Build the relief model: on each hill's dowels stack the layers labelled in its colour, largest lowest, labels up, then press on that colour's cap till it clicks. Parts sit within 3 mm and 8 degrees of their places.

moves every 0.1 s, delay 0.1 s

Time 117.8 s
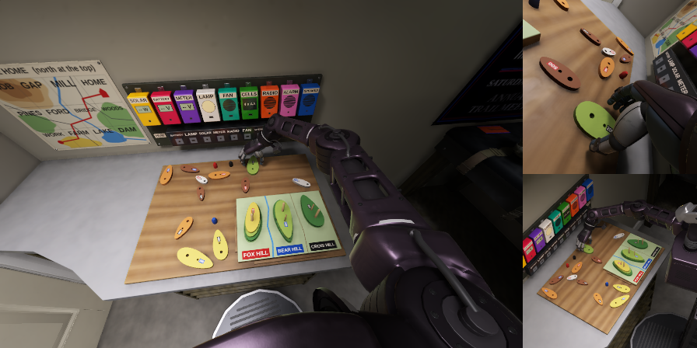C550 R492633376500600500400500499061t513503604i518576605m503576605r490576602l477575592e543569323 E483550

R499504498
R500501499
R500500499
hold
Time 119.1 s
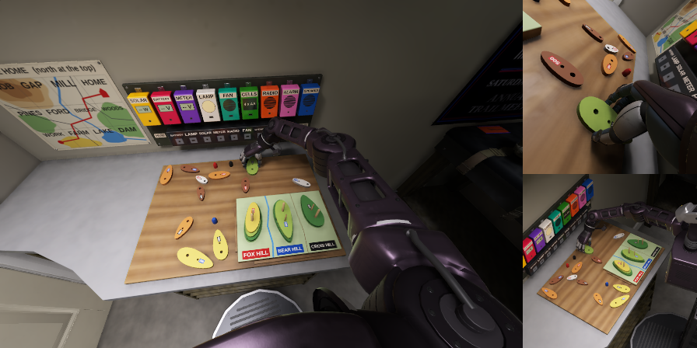C550 R492636376500600500400500499044t514513606i521570606m503569606r490576602l477576591e542571322 E483550

hold
hold
hold
R500491498
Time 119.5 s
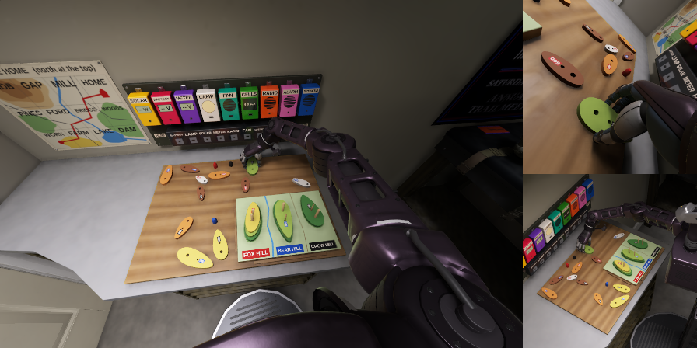C550 R492635376500600500400500499044t512513607i521570606m503569606r490576602l477576591e542571323 E483550

R502482496
R509479489500499500500
R517482481500497500500e537480497
R527484470500496500500
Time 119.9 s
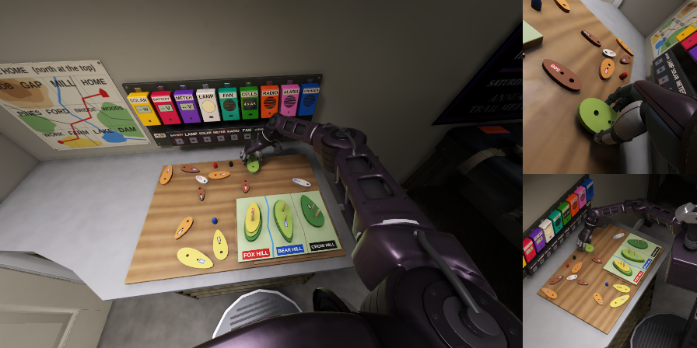C550 R493631375500600500400500499044t511513607i521570606m503569606r490576602l477576591e548567322 E483550

R534484462499495500500
R538484457499494500500
R538483457499494500500
R538483456499494500500e550485473
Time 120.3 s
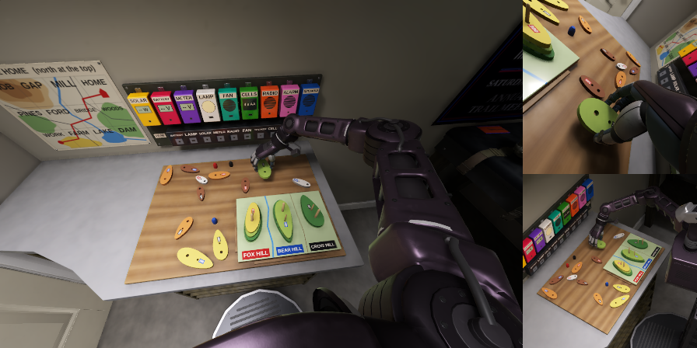C550 R506624361500600500400500492044t510513607i521570606m503569606r490576602l477577591e569559318 E483550

R539483456499494500500e547486470
R539483456500494500500
R539483456499494500500
R539484457499494500500
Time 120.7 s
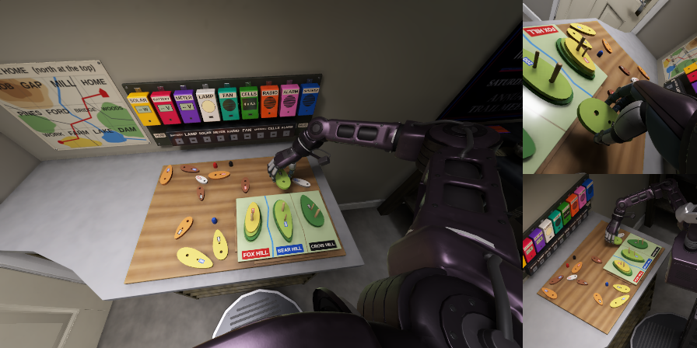C550 R521618344500600501401500484044t510513607i521570606m503569606r490576602l477577591e589554306 E483550

R539486457499494499500
R538491458500494499500
R535497462499494500500
R524501474499496500500
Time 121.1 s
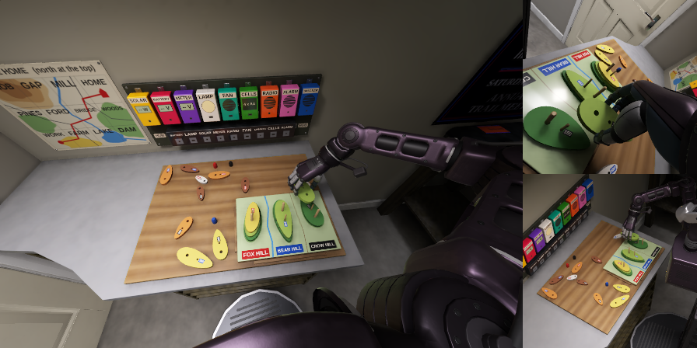C550 R537612327500600501403500476044t510513607i521570606m503569606r490576602l477577591e603553289 E483550

R512504487
R503505496
R501505499
R500503499
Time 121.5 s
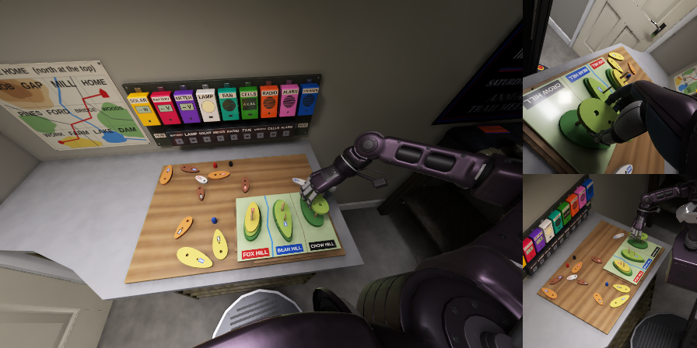C550 R544613320500600500404500473044t510513607i521570606m503569606r490576602l477577591e608554281 E483550

R500501499
hold
hold
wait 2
R499500500500499500500
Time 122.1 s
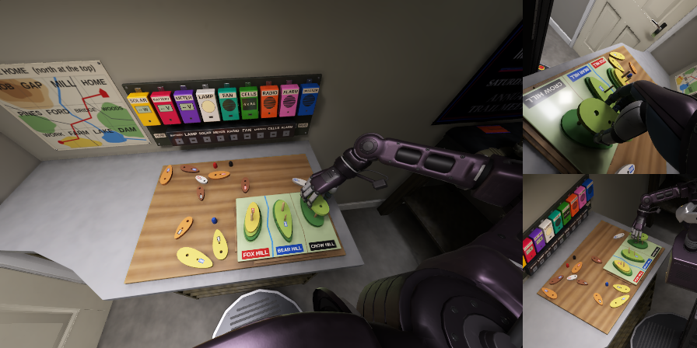C550 R544614320500600500404500473044t510513607i521570606m503569606r490576602l477577591e608554281 E483550

hold
hold
hold
R499501499500502499500
R498503499500504499500
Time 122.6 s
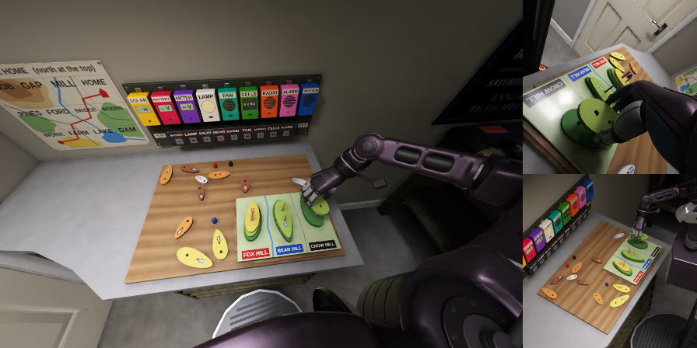C550 R544614320500600500404500472044t510513607i521570606m503569606r490576602l477577591e608554281 E483550

R499505499
R499506499
R499508500
R499509500
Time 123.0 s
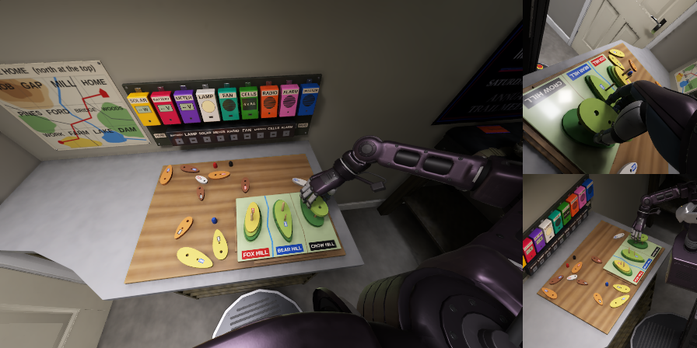C550 R544616320501600500403500475044t510513607i521570606m503569606r490576602l477577591e608555281 E483550

R499509500501500500500
R499509499
R499506499
hold
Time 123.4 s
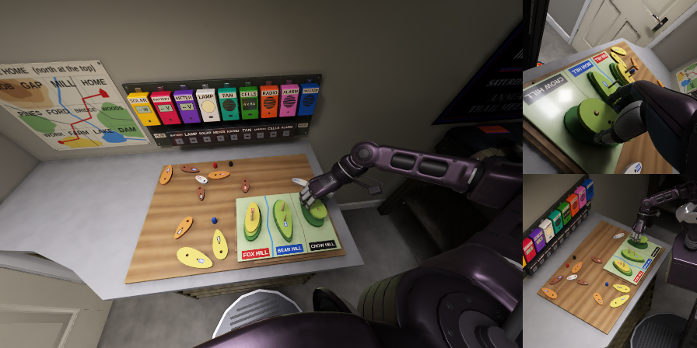C550 R544620320500600500403500475044t510513607i521570606m503569606r490576602l477577591e607555282 E483550

hold
hold
R499506499
R499513500
R499516500
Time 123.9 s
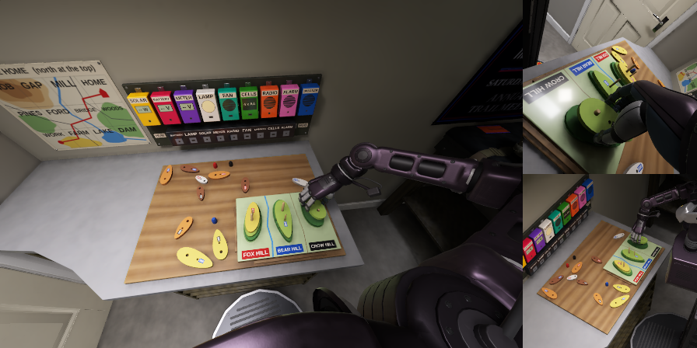C550 R544622320500600500403501475044t510513607i521570606m503569606r490576602l477577591e607555282 E483550

R499516500
R499512499
R500507499
R500503500
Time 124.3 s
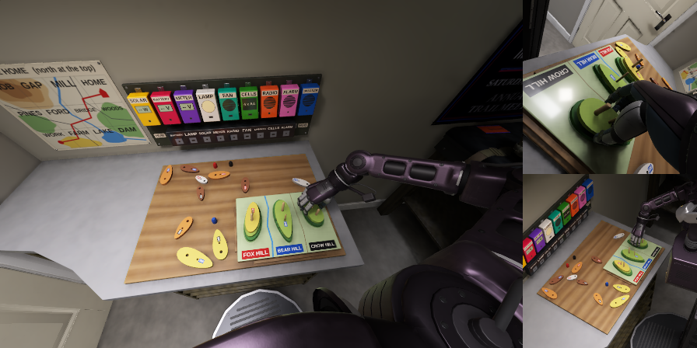C550 R544628320500600500403500475044t510513607i521570606m503569606r490576602l477577591e606557284 E483550

hold
hold
hold
Rt499494498i501508500m500510500l501500500
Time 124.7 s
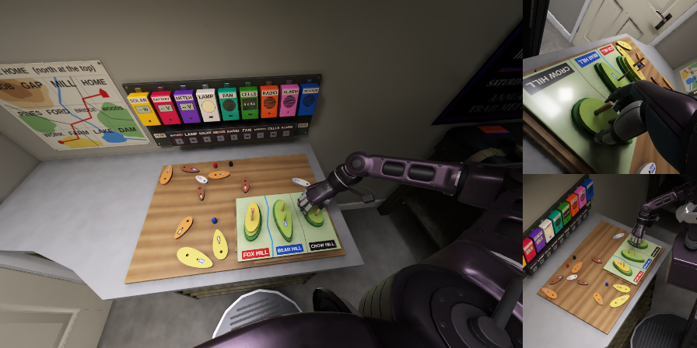C550 R544629320500600500403501475044t510514607i521570606m503569606r490576602l477577591e606557284 E483550

Rt499490497i501511499m500512500l501500500
Ri501513498m500513500l499500500
Ri499506499m500505499l499500500
Ri497499500m500498499
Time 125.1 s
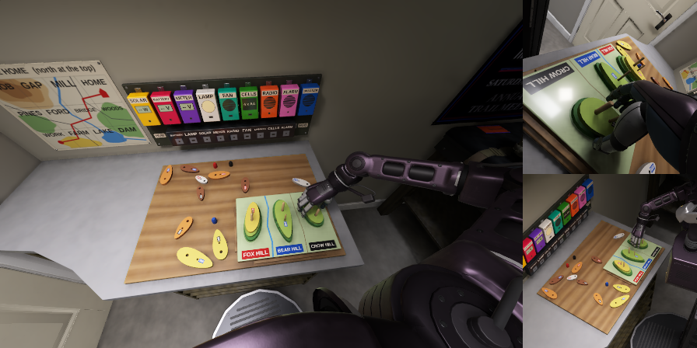C550 R544629320500600500403501475064t509505604i522581605m503582607r490576602l477576591e606557284 E483550

Ri496496501m500496499
Rm501497499
Ri498498500
hold
hold
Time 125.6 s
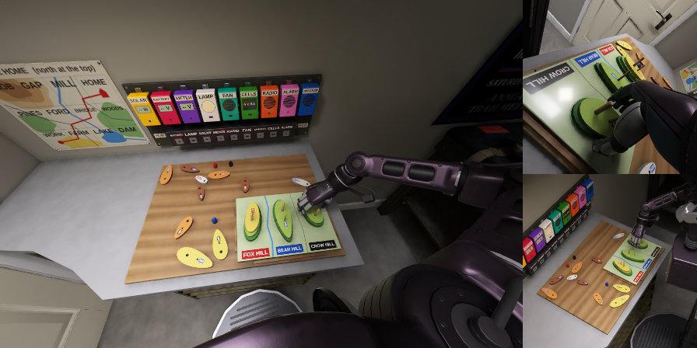C550 R544629320500600500403501475062t509504604i518577605m504578605r490576602l477576592e606557284 E483550

hold
R499483499t503499501i500498500m500498500l500502499
R498467499
R497459499500499500500
R493464500499498500500
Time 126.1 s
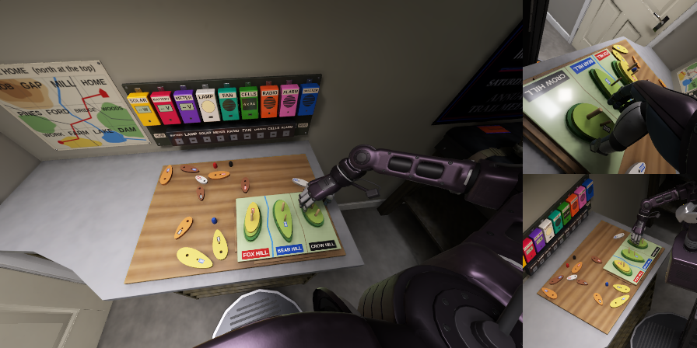C550 R544620320500600501403501475061t512503605i518576605m504576605r490576602l477575592e607556282 E483550

R480473502499495500500
R465483503500491500500
R452491502500487500500
R443496500500485500500
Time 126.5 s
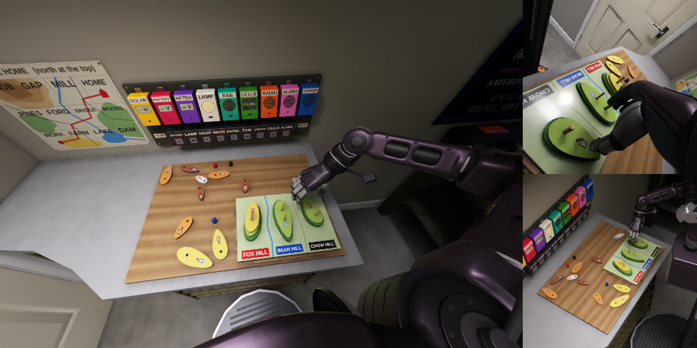C550 R534611320500600500406500467061t512503605i518576605m504576605r490576602l477575592e605554287 E483550

R440498496500484500500
R440499493500484500500
R440500490500483500500
R441500487500483501500
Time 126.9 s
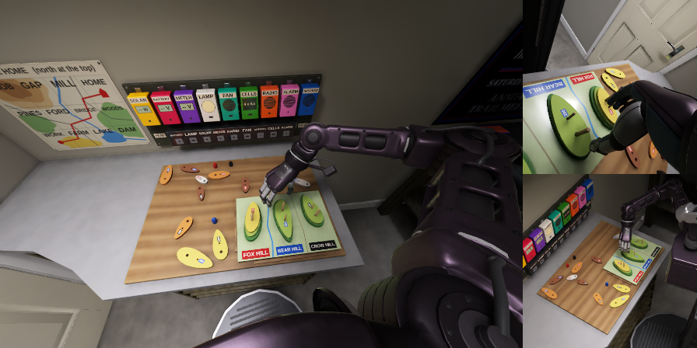C550 R514610319501600500414501449061t512503605i518576605m504576605r490576602l477575592e590554305 E483550

R442500483500483501500
R443499479500483501500
R444500475500483500500
R447501473500483500500
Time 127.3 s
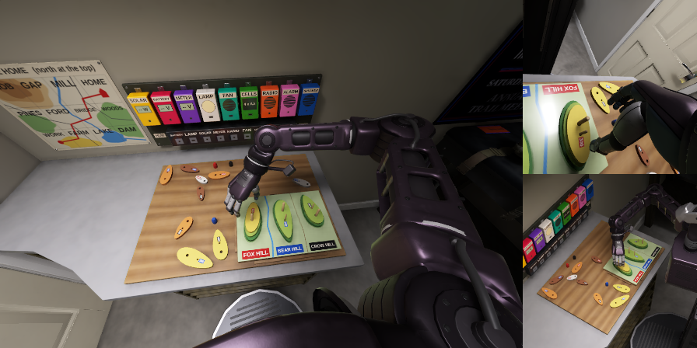C550 R488610312501600500431500428061t512503605i518576605m504576605r490576602l477575592e569556318 E483550

R449504471500484501500
R450507468500484501500
R452509465500484501500
R454509463500484500500e435476501
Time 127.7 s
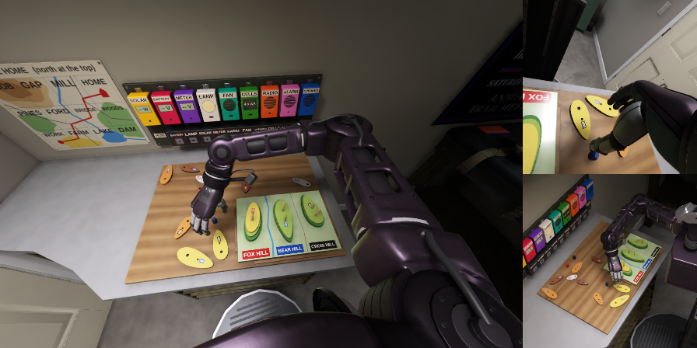C550 R468612300501600500449500414061t512503605i518576605m504576605r490576602l477575592e545560324 E483550

R461507465500487500500
R469506472501490500500
R479504478500492501500
R487503486500495501500
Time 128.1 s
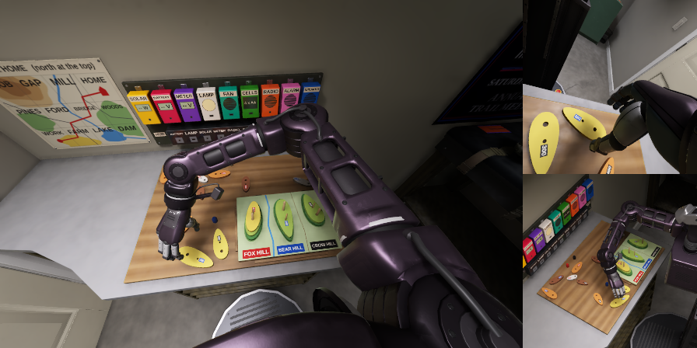C550 R454614287501600500465500406061t512503605i518576605m504576605r490576602l477575592e523554323 E483550

R494501493
R498500497
hold
hold
hold
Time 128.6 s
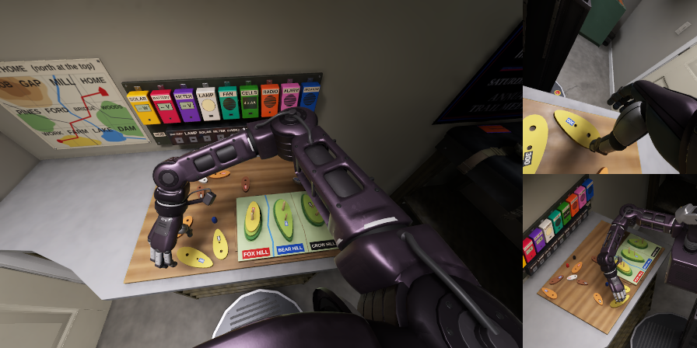C550 R451614285500600500468500405061t512503605i518576605m504576605r490576602l477575592e518555322 E483550

hold
R500511499
R500523499
R500530499
R500531499501499500500
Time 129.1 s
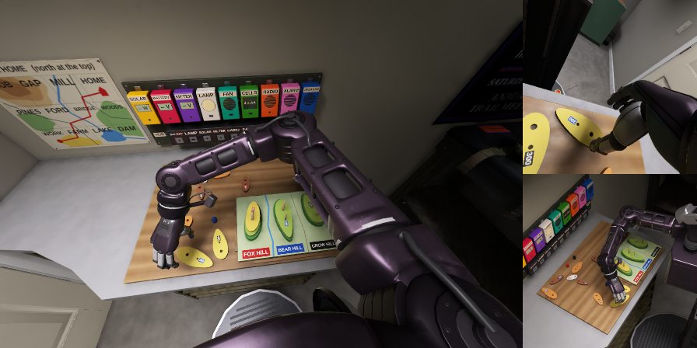C550 R451619285500600500468500405061t512503605i518576605m504576605r490576602l477575592e518558322 E483550

R500528499e496514497
R500524499
R500517499
R500512499
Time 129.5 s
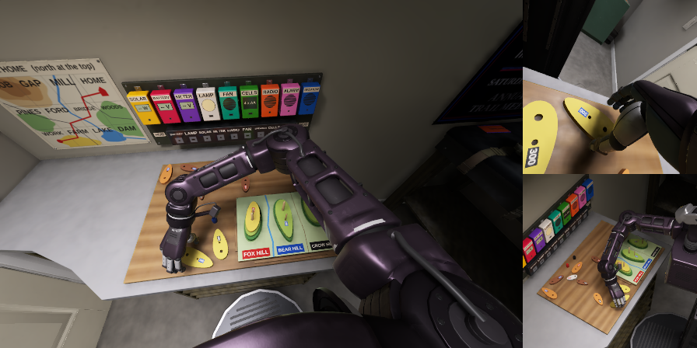C550 R451630285500600500469500405061t512503605i518576605m504576605r490576602l477575592e517565320 E483550

R499508499
R499506499
hold
hold
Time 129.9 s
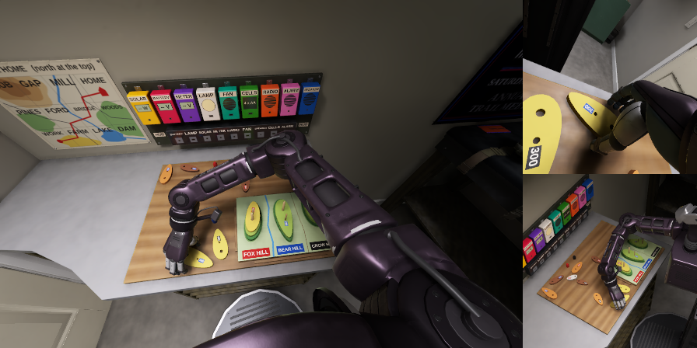C550 R451634285500600500469500405061t512503605i518576605m504576605r490576602l477575592e516568320 E483550

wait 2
R500500499t500504500i500495500m500495500r500495500l500497500
Rl500496500
R500501499t500504500i500495500m500495500r500495500l499498500
Rt500504500i500495500m500495500r500495500l499501499
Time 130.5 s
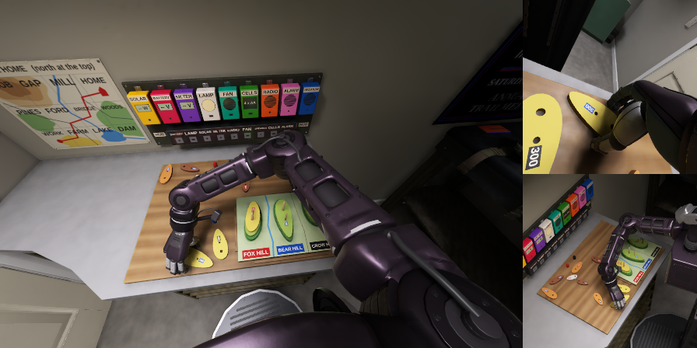C550 R451634285500600500469500405055t512505605i518572605m504572605r490573602l478570593e516568320 E483550

Rt500504500i500495500m500495500r500495500l499502498
Rt500504500i500495500m500495500r500495500
Rt500504500i500495500m500495500r500495500l499506498
Rt500504500i500495500m500495500r500495500
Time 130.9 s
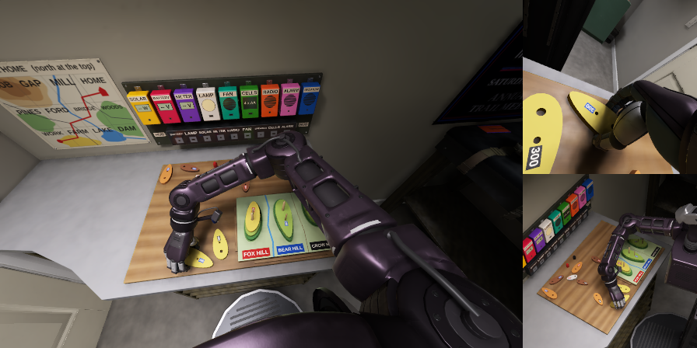C550 R451635285500600500469500405044t512510605i518566605m504567605r490567602l477569592e516568320 E483550

Rt500499500i501500500m500498500r500495500
Rt501507499i500497499r500496500l500498500
Rt501515498i500494499m500499499
Rt501520497i499491499m500497499
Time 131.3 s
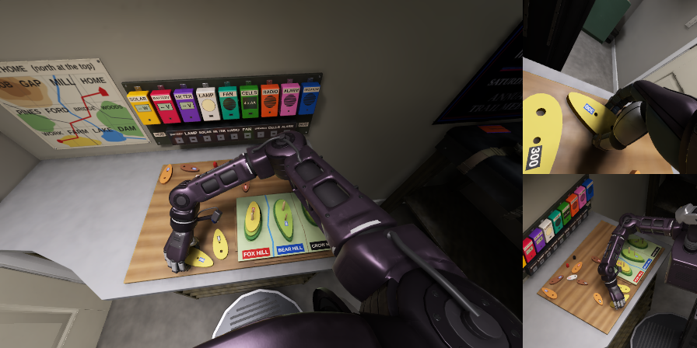C550 R451635285500600500469500405042t513509605i518564605m504564605r490562602l476574591e516568320 E483550

Rm500496499r500497499l500498500
Rt500519497i500489498m500494499r500496499
Ri500488498l500498500
R500500499l500498500
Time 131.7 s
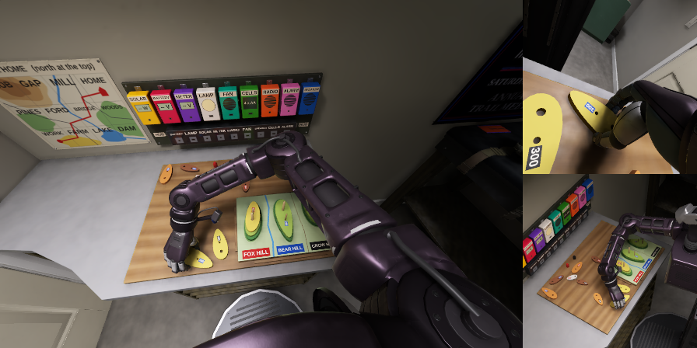C550 R451635285500600500469500405040t513512605i518564605m504564605r489562602l477571592e516568320 E483550

hold
Ri500490498l500498500
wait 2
R501490500500501500500t499519496l500498500
R503480502500502500500
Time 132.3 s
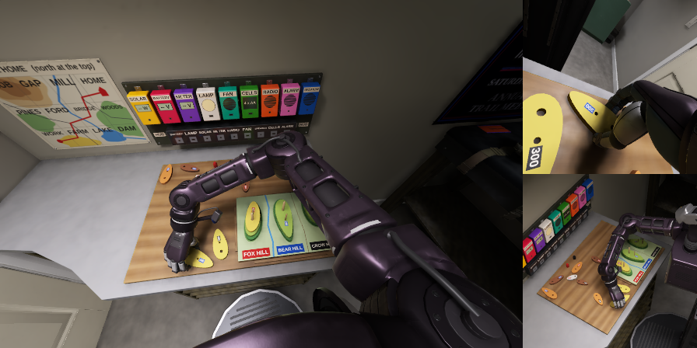C550 R451635285500600500469500405040t513512605i518563605m504564605r489562602l476568592e516568320 E483550

R509474509500505500500
R517475518500510500500l501498500e527480509
R525473526500515500500e540477510
R532471530500518500500e548476508
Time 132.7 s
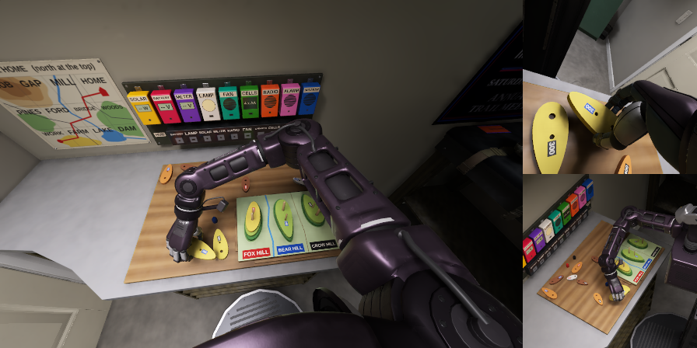C550 R456625290500600500459500409040t512511604i518563605m504564605r489562602l477565591e523562322 E483550

R536470530500519500500e554475505
R538470529500519500500i499490498l500499500
R539474526500519500500
R540479523500520500500e556484490
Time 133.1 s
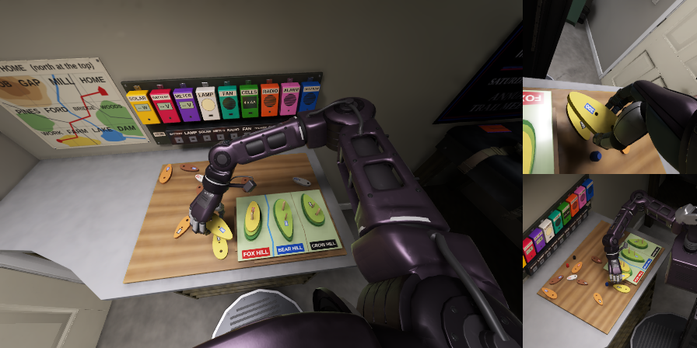C550 R471612302500600500437500422040t512511604i518563605m504564605r489562602l477564591e544552324 E483550

R542489520499520499500e552488487
R543496518499520499500
R545499516500520499500
R546501513500519500500
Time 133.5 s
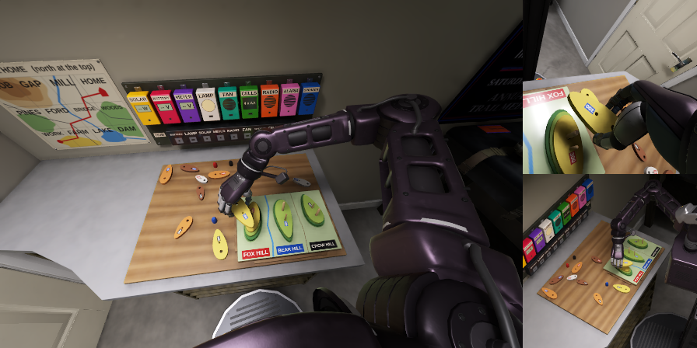C550 R488609311500600500418500443040t512511604i517563605m504564605r489562602l477564591e566548320 E483550

R548500510500519500500
R549500507500520499500e551499464
R548500504500519499500
R543501502500517499500
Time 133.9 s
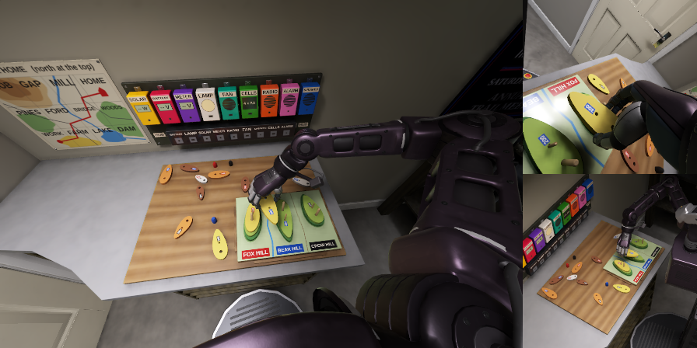C550 R507609315500600500405500468040t512512604i517563605m504564605r489562602l477564591e587548307 E483550

R529503500500511499500
R515504499500506499500
R505505500
R501505500
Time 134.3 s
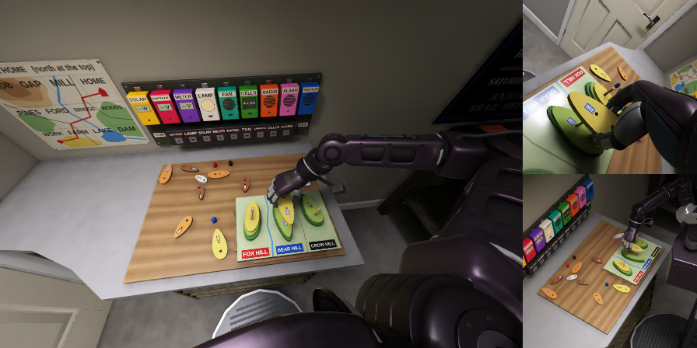C550 R518610315500600500402500482040t512512604i517563605m504564605r489562602l477564591e598550296 E483550

R500503500500500500500
hold
hold
hold
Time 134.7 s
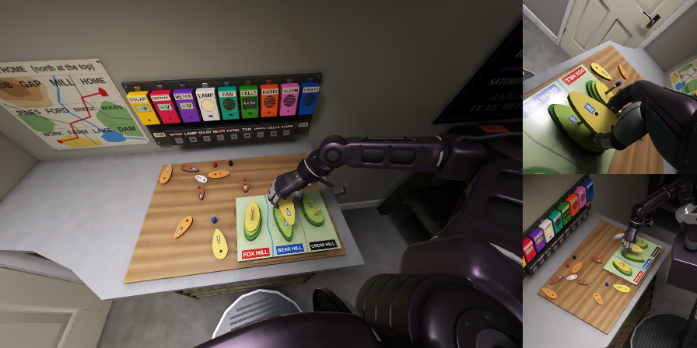C550 R518611315500600500402500482040t512512604i517563605m504564605r489562602l477564591e599550296 E483550

hold
hold
R498500500
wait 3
R500501499500501500500
R500502498
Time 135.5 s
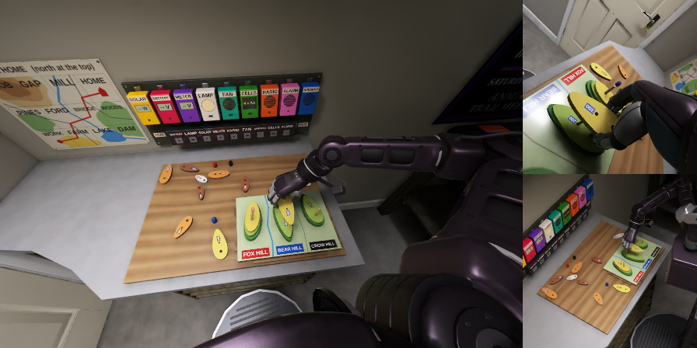C550 R518612316500600500402500482040t512512604i517563605m504564605r489562602l477564591e598550296 E483550

R500505498501501500500
R499507499
R499508499
R499509500
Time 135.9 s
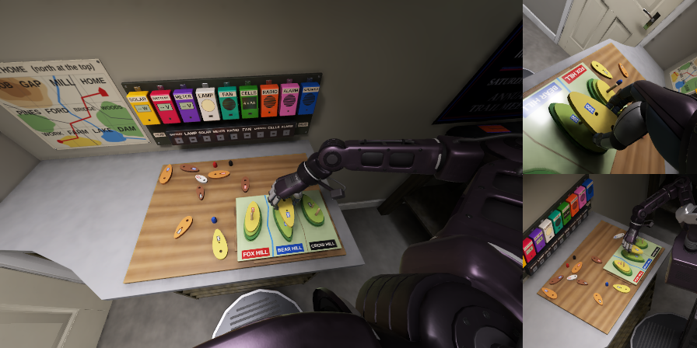C550 R518614315500600500401500483040t512512604i517563605m504564605r489562602l477564591e599551296 E483550

R499510499
R499509499
R499505499t499519497l500499500
hold
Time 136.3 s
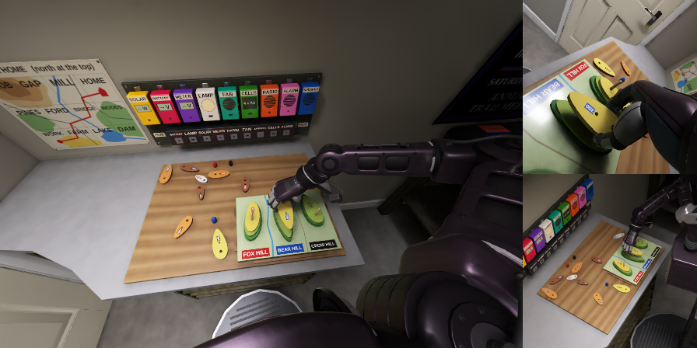C550 R518618315500600500401500483040t512512604i517563605m504564605r489562602l477564591e598552297 E483550

hold
R499506499
R499513499
R499517500
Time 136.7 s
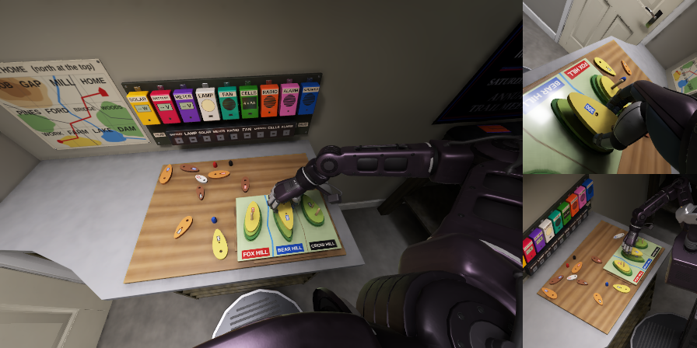C550 R518619315500600500401500483040t511511604i517563605m504564605r489562602l477563591e598553297 E483550

R499516500
R499511500
R499507499
hold
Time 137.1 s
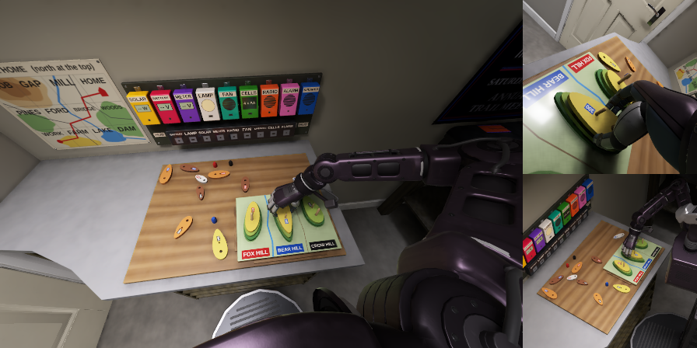C550 R518625315500600500401500483040t512511604i517563605m504564605r489562602l477563591e597555298 E483550

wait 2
R499500499t500515498i500493499m500496499r501497499l500499500
R499501499t500505500i500498500m500499500r500499500
Rt500499500i500501500m500501500r500501500l500501500
Rt500497500i500503500m500503500r500503500l500504500
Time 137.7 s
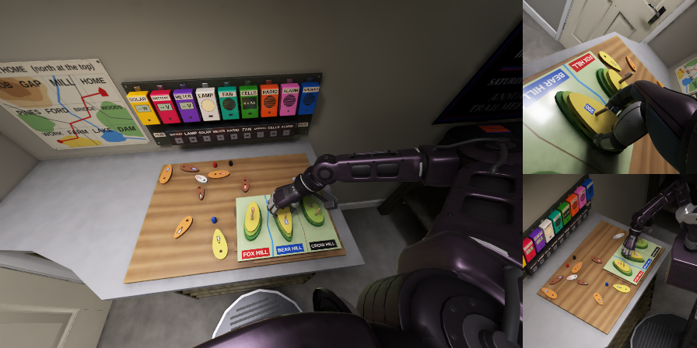C550 R518626315500600500401500483041t511511605i518563605m504564605r489562602l477562591e596555298 E483550

Rt500496500i500505500m500505500r500505500l500506500
R500498500t500494500i500509500m500508500r500511500l500511500
R500487500t501497500i500507500e503493498
R499473499l501504500
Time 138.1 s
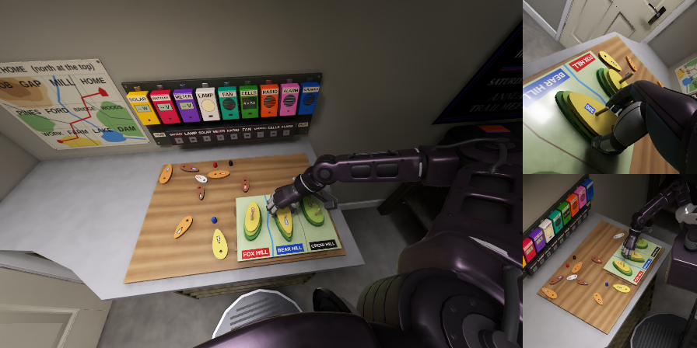C550 R518626315500600500401500483051t512506605i518569605m504569605r489568603l477570592e596555298 E483550

R498463499l500501500
R496461499
R493472499t500501500
R487485498499499500500
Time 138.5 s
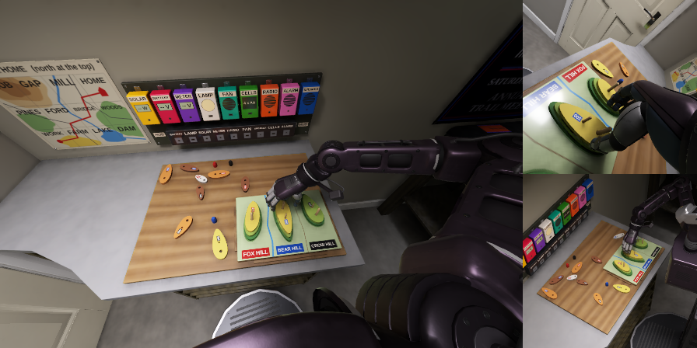C550 R518613315500600501401500483056t512505605i518573605m503573605r489574602l477575592e598551296 E483550

R472494496499497500500
R457498493500496500500e468490532
R447500488500495500500e457488538
R446500484500495500500
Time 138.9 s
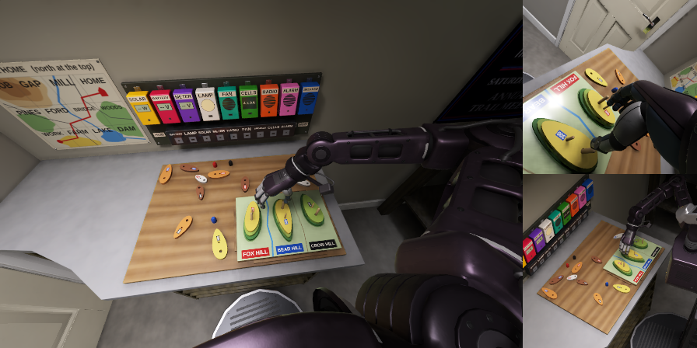C550 R510609314500600500402500481055t512506605i518573605m503573605r489574602l477575592e591548304 E483550

R448500479500495500500
R451500476500495500500
R453504473500495501500
R456508471500495501500e450500519
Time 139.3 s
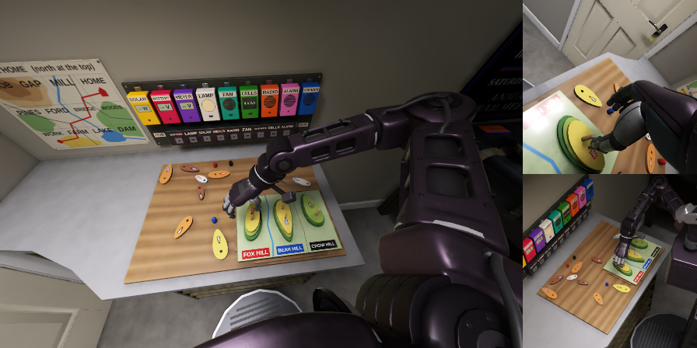C550 R488609306501600500404501473055t512506605i518573605m503573605r489574602l477575592e572545317 E483550

R463511472500496501500
R471511476500497500500
R480509482
R487506488500499501500
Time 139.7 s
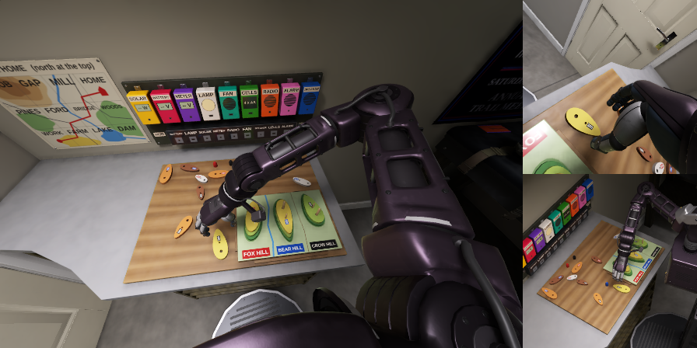C550 R473613296501600500405500467055t512506605i518573605m503573605r489574602l477575592e554545323 E483550

R494503494
R498501497
hold
hold
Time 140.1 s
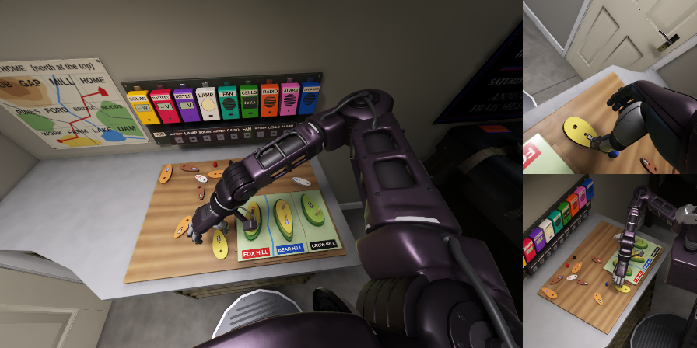C550 R469614293500600500406500467055t512506605i518573605m503573605r489574602l477575592e549548324 E483550

hold
hold
R499511499
R499523499500500499500
R499531498
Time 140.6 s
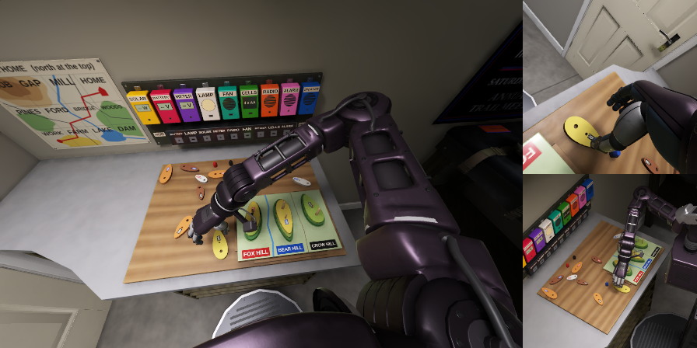C550 R469617293500600500406500467055t512506605i518573605m503573605r489574602l477575592e549549324 E483550

R499531499
R499528499
R499524499
R499518498
